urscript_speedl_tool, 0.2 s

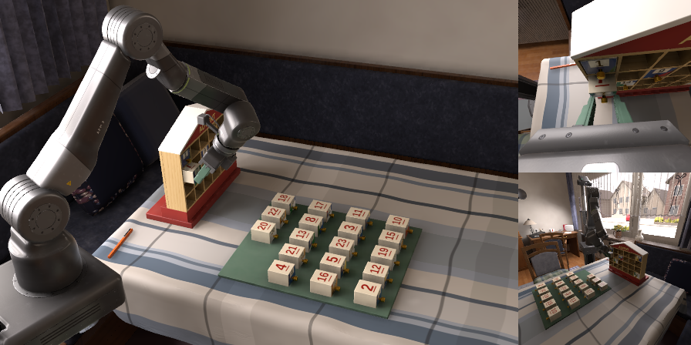R -198 962 1588, -53 81 24, 41 0 91, 33. Base. Camera 1134, -2 52 85, 100 5 0

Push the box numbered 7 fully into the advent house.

speedl(in_tool([-0.002, -0.001, 0.000, 0.00, 0.00, 0.00]), a=5)
rq_move(184)
set_base([0.000, 0.000, 0.00])
